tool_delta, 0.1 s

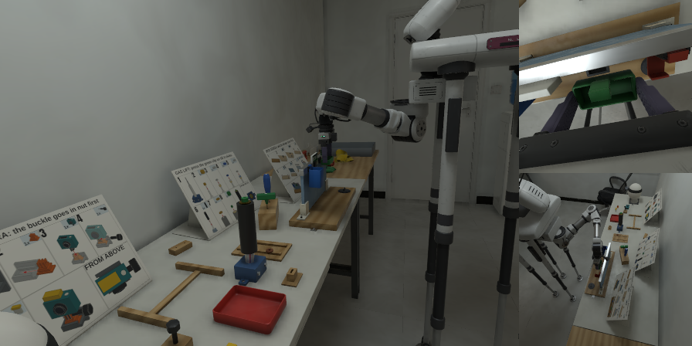R 289 295 1468, 1 100 0, 41 0 91, 84. Base. Camera 517, -2 23 97, 100 7 0

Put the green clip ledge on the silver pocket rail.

R500500502500500500490 B500500500
